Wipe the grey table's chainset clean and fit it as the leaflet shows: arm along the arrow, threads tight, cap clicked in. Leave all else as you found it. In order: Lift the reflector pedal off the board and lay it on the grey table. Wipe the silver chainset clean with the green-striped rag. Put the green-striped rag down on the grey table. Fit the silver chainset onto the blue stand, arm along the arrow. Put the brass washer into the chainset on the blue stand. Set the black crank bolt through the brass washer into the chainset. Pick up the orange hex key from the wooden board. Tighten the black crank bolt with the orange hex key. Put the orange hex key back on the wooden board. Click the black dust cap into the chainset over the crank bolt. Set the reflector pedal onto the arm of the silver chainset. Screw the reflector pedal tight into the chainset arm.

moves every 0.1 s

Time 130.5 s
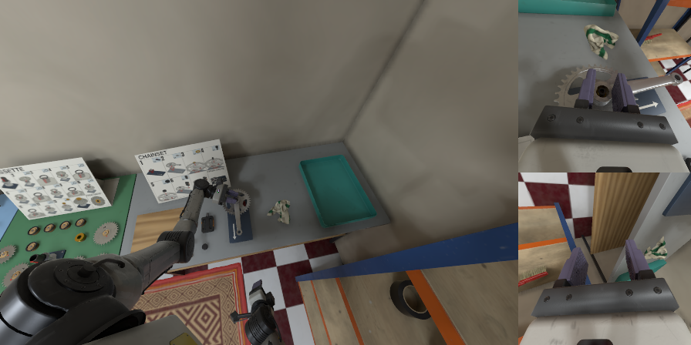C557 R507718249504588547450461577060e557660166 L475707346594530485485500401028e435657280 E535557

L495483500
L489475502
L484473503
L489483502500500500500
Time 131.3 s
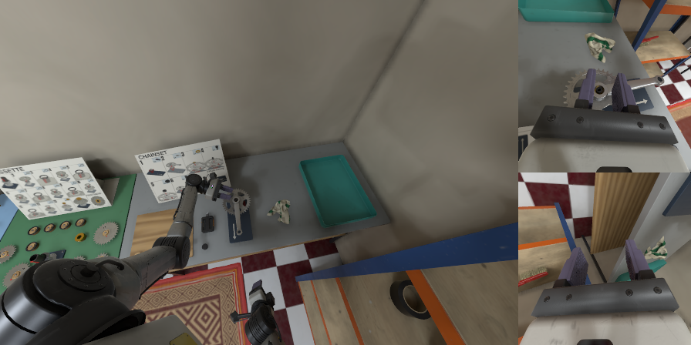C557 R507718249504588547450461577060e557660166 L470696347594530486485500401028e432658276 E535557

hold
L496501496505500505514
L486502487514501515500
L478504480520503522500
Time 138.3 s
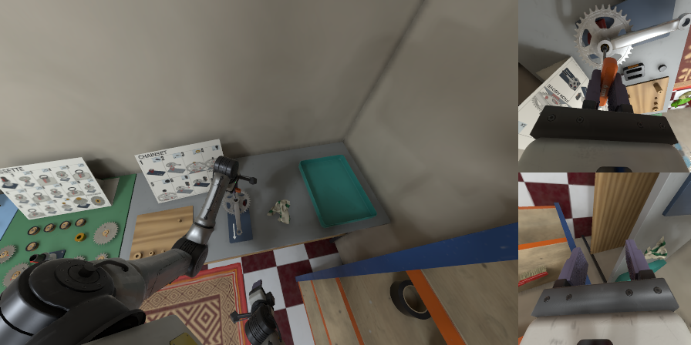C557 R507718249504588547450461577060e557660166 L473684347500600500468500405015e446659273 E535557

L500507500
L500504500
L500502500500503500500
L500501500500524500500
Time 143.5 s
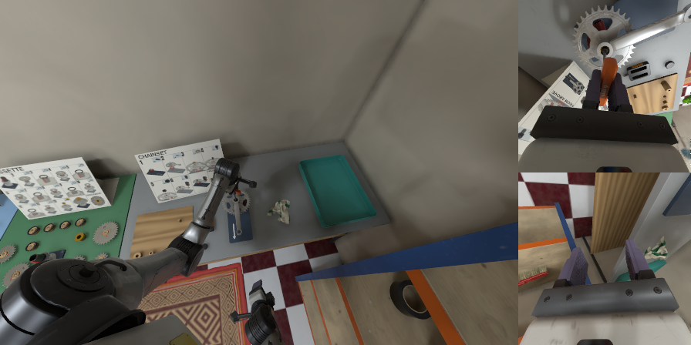C557 R507718249504588547450461577060e557660166 L473687347500600500459500409015e442659274 E535557

L500502500
hold
hold
L500500500500525500500
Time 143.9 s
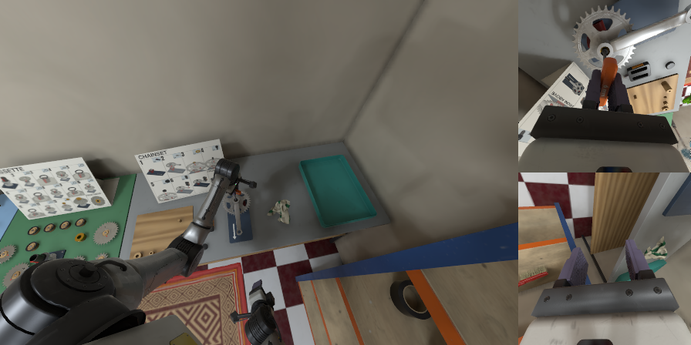C557 R507718249504588547450461577060e557660166 L473687347500600500454500411015e442659274 E535557

L500500500500549500500
L500500500500556500500
L501500500500557500500
L501500500500557500500
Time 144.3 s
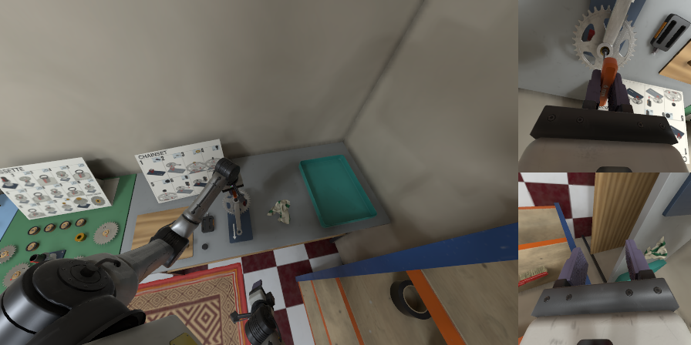C557 R507718249504588547450461577060e557660166 L473687347500600500406500466015e429656280 E535557

L500500500500557500500
L500500499500557500500
L500500499501557501500
L500500499500557501500
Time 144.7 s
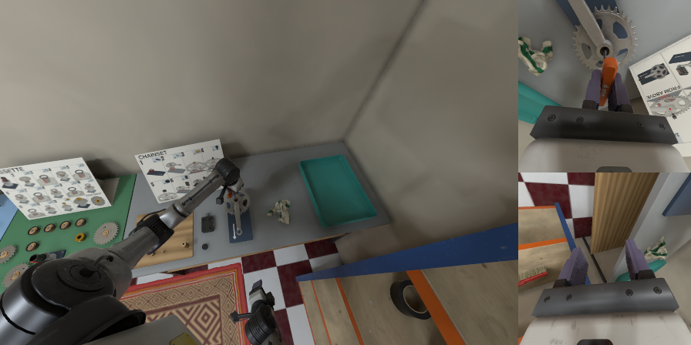C557 R507718249504588547450461577060e557660166 L473687347500600500420500560015e416650289 E535557

L500500500500557501500
L500500500500557500500
L500499500500556500500
L500499500500556500500
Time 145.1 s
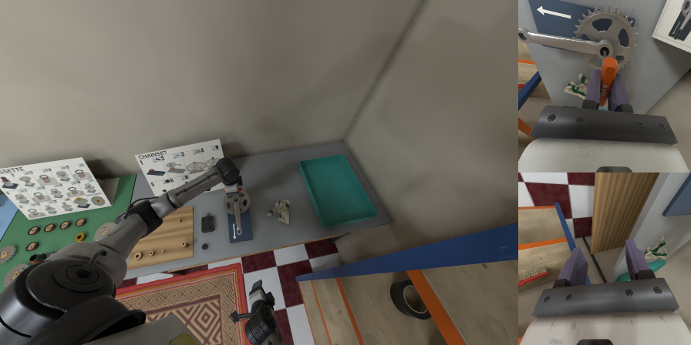C557 R507718249504588547450461577060e557660166 L473687347500600500493500600015e408641298 E535557

L500499500500557500500
L500499500501557500500
L500499500501557500500
L500499500500557500500
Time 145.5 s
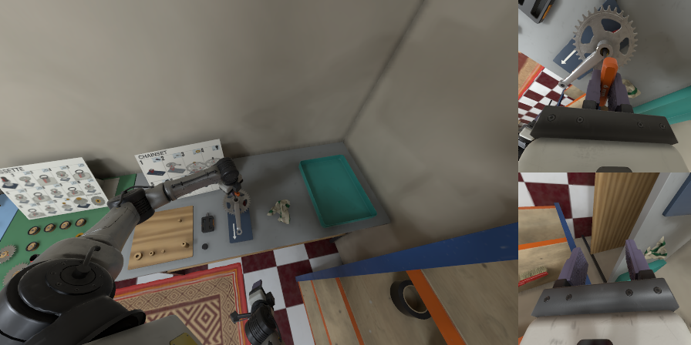C557 R507718249504588547450461577060e557660166 L473687347500600500564500577015e403633305 E535557

L500499500500557500500
L500499500500557500500
L501499500500553500500e498490508
L501499500500533500500
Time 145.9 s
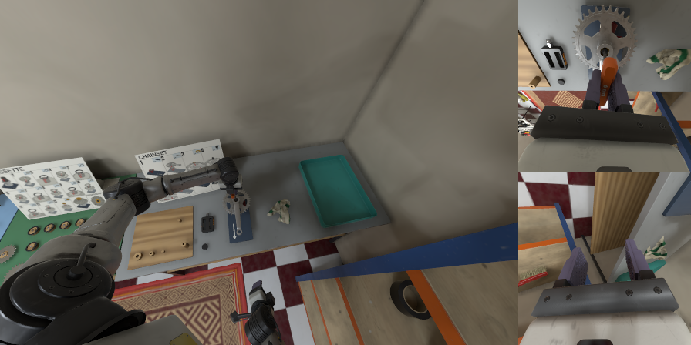C557 R507718249504588547450461577060e557660166 L473687347500600500600500497015e402627310 E535557

hold
L500499500
hold
L500499500500500500500
L500495500
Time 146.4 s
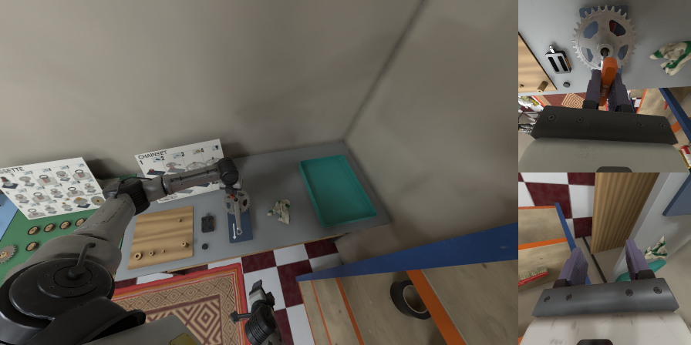C557 R507718249504588547450461577060e557660166 L473687347500600500600500493015e402626310 E535557

L500491500500496500500
L500493500500476500500
L500499500499455500500
L501501499499446500500
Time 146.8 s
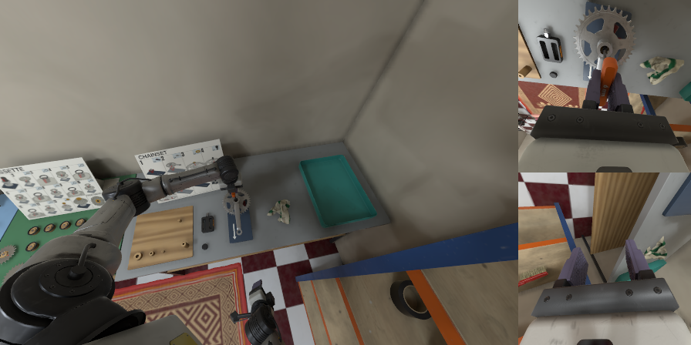C557 R507718249504588547450461577060e557660166 L473685347500600500596500528015e402628309 E535557

L500500500500444500500
L500500500501444500500
L500501500500444500500e507518485
L500501500500444500500
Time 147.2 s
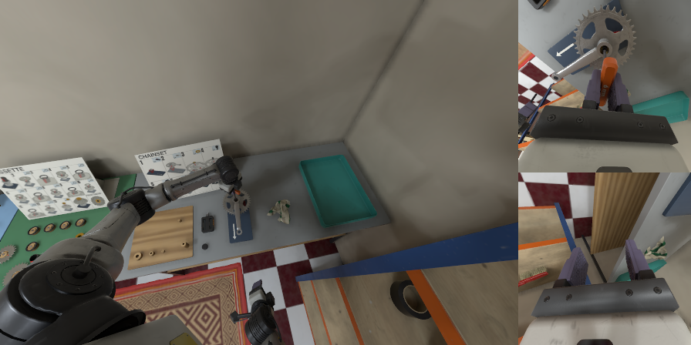C557 R507718249504588547450461577060e557660166 L473685347501600500542500591015e404634303 E535557

L500500499500444500500
L500500500500444500500
L501500500499444500500
L501500500499444500500e518520481
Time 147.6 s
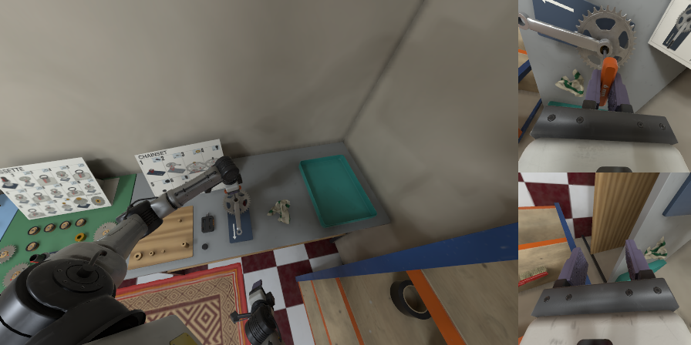C557 R507718249504588547450461577060e557660166 L473685347501600500458500591015e409642296 E535557

L500500500500444501500
L500501500500444501500
L500500500500444500500
L500500500500444500500
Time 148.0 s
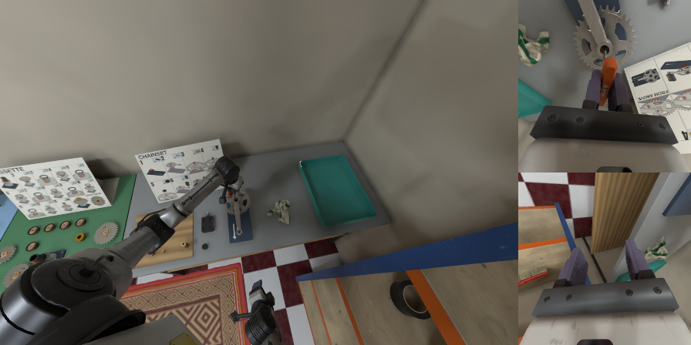C557 R507718249504588547450461577060e557660166 L473685347500600500404501528015e418651288 E535557

L500500500500444500500
L501500500500444500500
L500500500500444501500
L500500501500444501500
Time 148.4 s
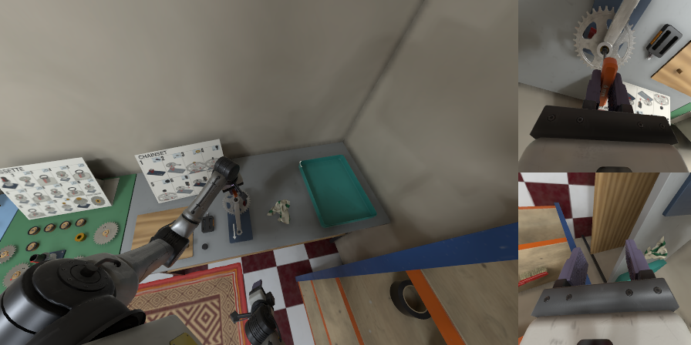C557 R507718249504588547450461577060e557660166 L473685347501600500411500455015e431657279 E535557

L500501501500448500500
L501504500500468500500
L501507500500489501500
L500505501
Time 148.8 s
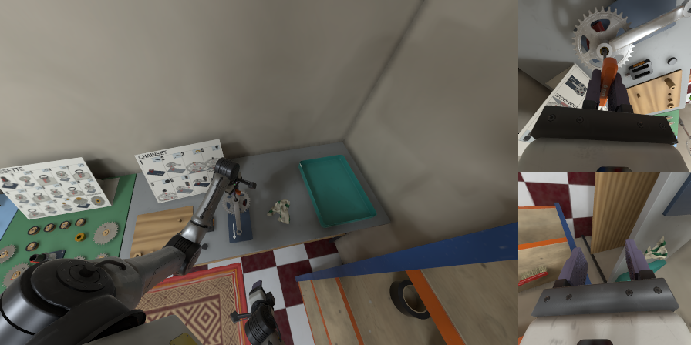C557 R507718249504588547450461577060e557660166 L473686347501600499453500412015e440659275 E535557

L499505500
hold
hold
L499504500502525500500
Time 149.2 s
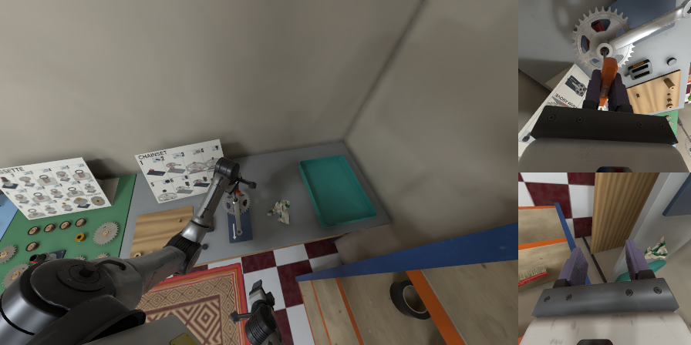C557 R507718249504588547450461577060e557660166 L473686347501600499453499411015e440659275 E535557

L498503500502549500500
L498503499501557500500
L500503498501558501500
L502502498500559501500
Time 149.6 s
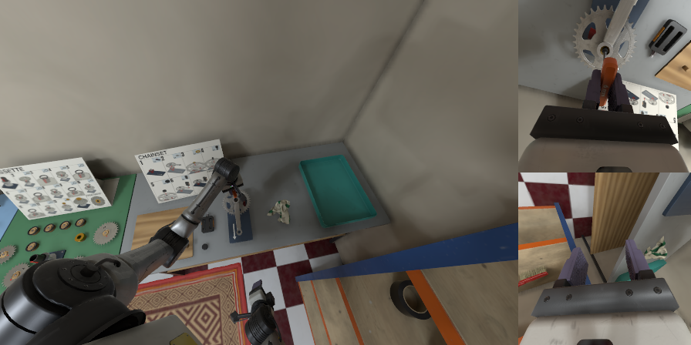C557 R507718249504588547450461577060e557660166 L473687347501600500405501470015e427656281 E535557

L502502498500558501500
L502502500500558500500
L501502501499558500500
L500502501500558500500
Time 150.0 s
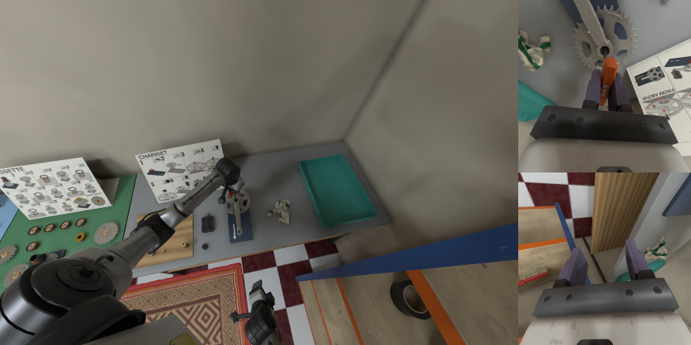C557 R507718249504588547450461577060e557660166 L474687347500600499415500553015e416649290 E535557

L498502501501558500500
L497502499501558499500
L497503498501558500500
L499503497501558501500
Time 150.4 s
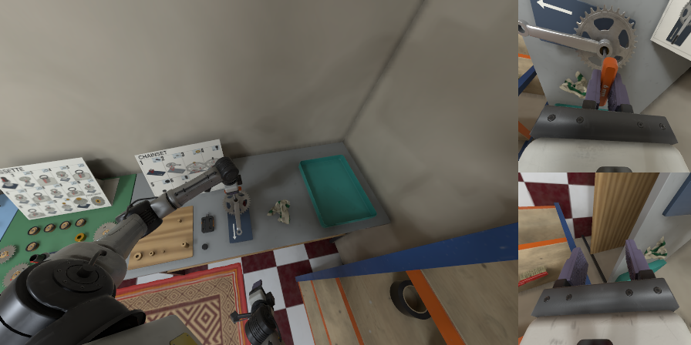C557 R507718249504588547450461577060e557660166 L473687347501600500476501597015e407640298 E535557

L501503497501558501500
L501503498500558501500
L501503500500558501500
L500503500500557500500
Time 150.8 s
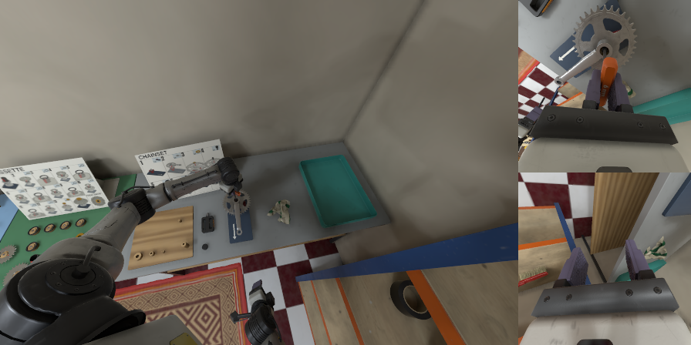C557 R507718249504588547450461577060e557660166 L473687347500600500567500574015e403632306 E535557

L499503500500557500500
L499503499501558500500e496488509
L499503499501554500500
L499503500501534500500
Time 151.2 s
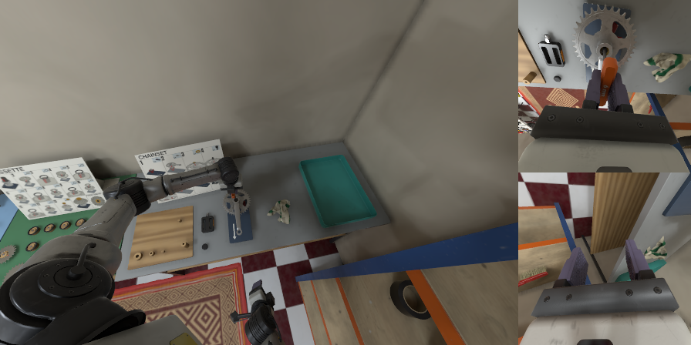C557 R507718249504588547450461577060e557660166 L473687347500600500600500500015e402626310 E535557

hold
L500503500500503500500
hold
hold
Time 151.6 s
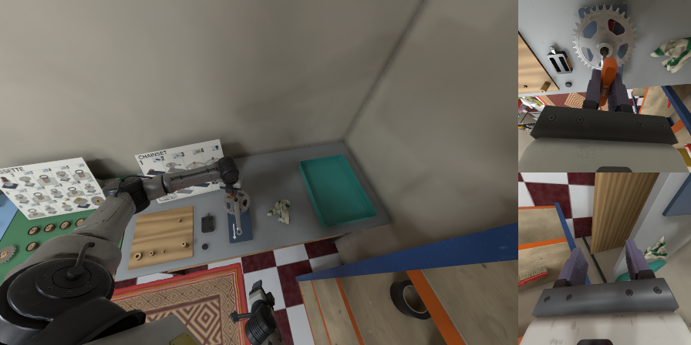C557 R507718249504588547450461577060e557660166 L473687347500600499599500489015e402625311 E535557

L500498499
L500495499501496500500
L500495500501476500500
L500498500500454500500
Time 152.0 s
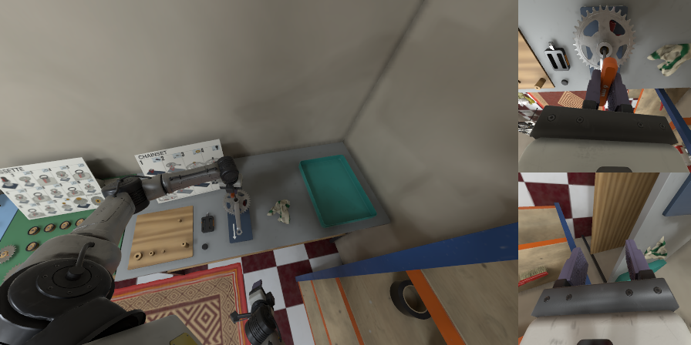C557 R507718249504588547450461577060e557660166 L473685347500600500600500497015e401626310 E535557

L500500499499444500500
L500500500500443500500
L500500501500443500500e505517486
L500500500500442500500
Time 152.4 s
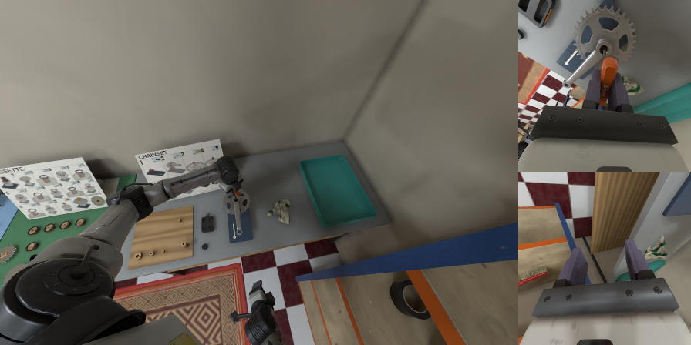C557 R507718249504588547450461577060e557660166 L473685347500600500561500579015e403632306 E535557

L500501499500442500500
L500500500500443500500
L500500501500443500500
L500500500500442500500e514521482
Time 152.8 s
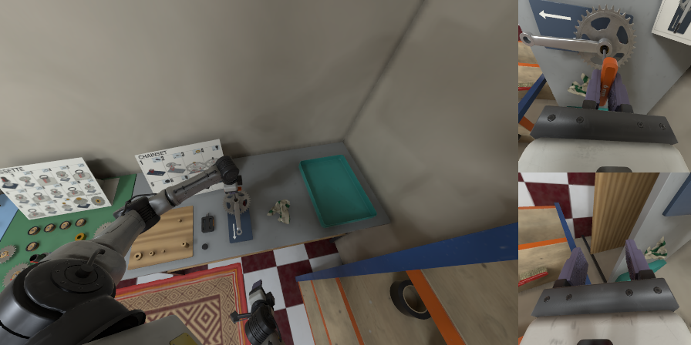C557 R507718249504588547450461577060e557660166 L473685347501600500478500598015e407640299 E535557

L500501500500442500500
L500501500500443500500
L500500500500443500500
L500500500500442500500
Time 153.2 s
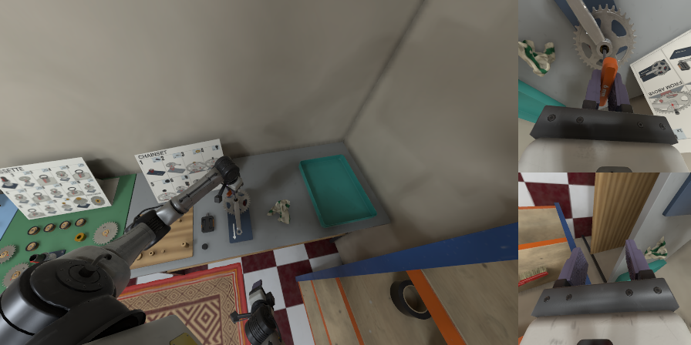C557 R507718249504588547450461577060e557660166 L473685347501600500411500545015e415648290 E535557

L500500499499442500500
L500500500499443500500
L500500500500443501500
L500500500500443501500
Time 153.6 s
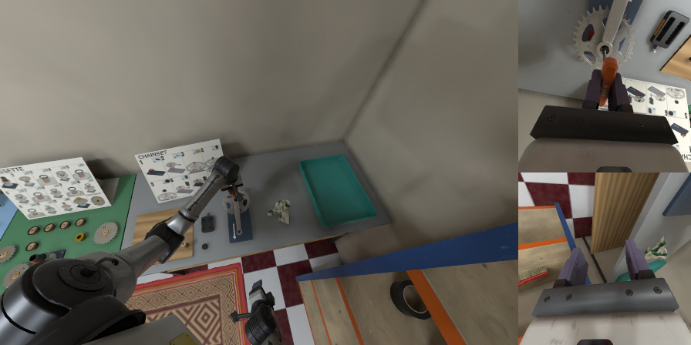C557 R507718249504588547450461577060e557660166 L473685347500600500409500460015e426655282 E535557

L501500500500443500500
L501501500500446500500
L500504500500467501500
L500507500501489501500
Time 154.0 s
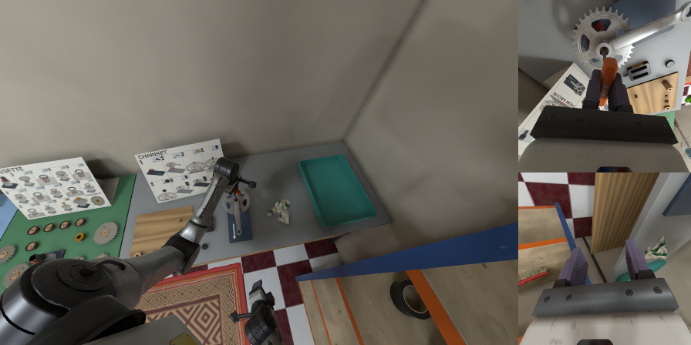C557 R507718249504588547450461577060e557660166 L473686346500600499458500409015e439659275 E535557

L499505501
hold
hold
L500500500
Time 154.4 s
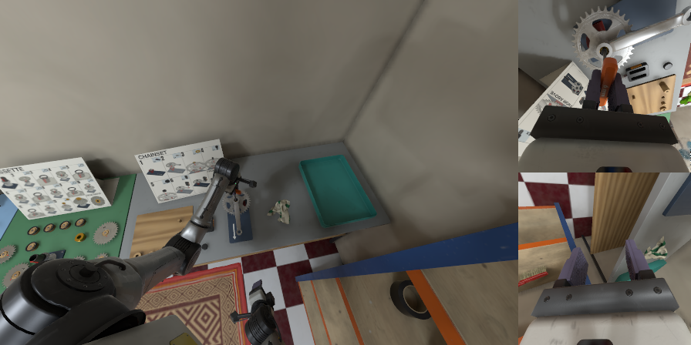C557 R507718249504588547450461577060e557660166 L473686347500600499460500408015e440659275 E535557

L500496500
hold
L501498500
L501501500
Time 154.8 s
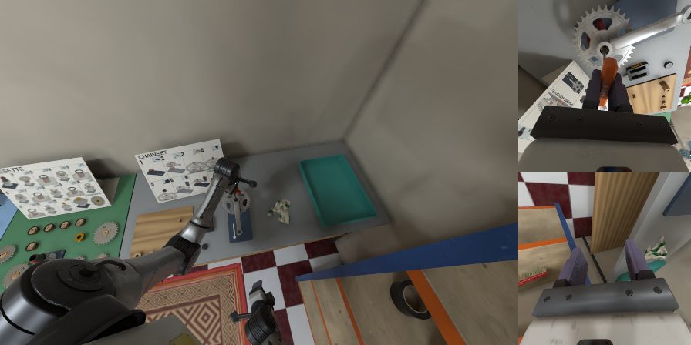C557 R507718249504588547450461577060e557660166 L473685347500600500460500408015e440659275 E535557

L501504500
L500505500
L500504500
L500504500
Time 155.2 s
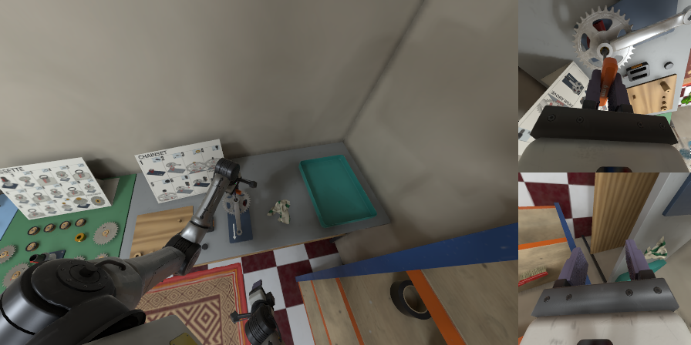C557 R507718249504588547450461577060e557660166 L473686347500600500460500409015e440659275 E535557

L500504500500500500500
hold
L500504499
hold
L500500499
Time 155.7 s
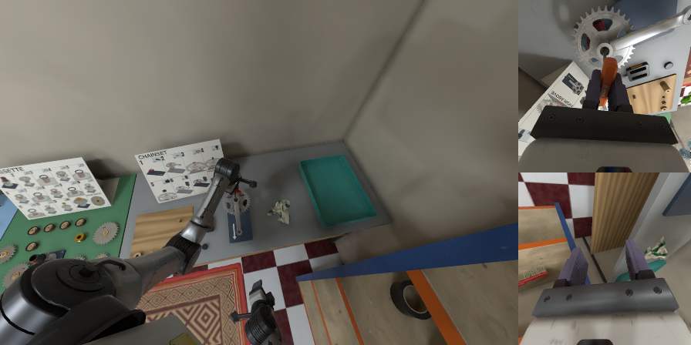C557 R507718249504588547450461577060e557660166 L473686347500600500460500409015e440659275 E535557

L500496499
L499496500
L498498501
L499502501
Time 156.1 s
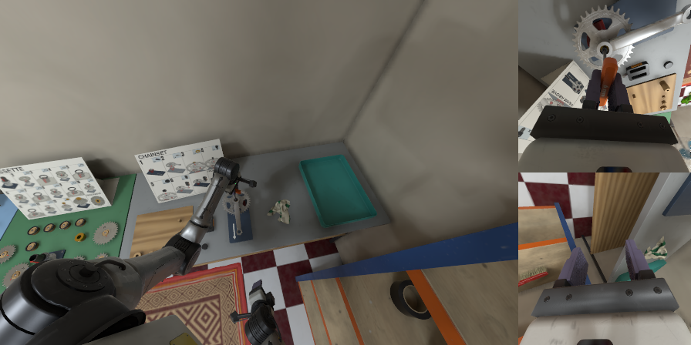C557 R507718249504588547450461577060e557660166 L473685347500600500460500409015e440659275 E535557

L500504500
L500505500
L500504500
hold
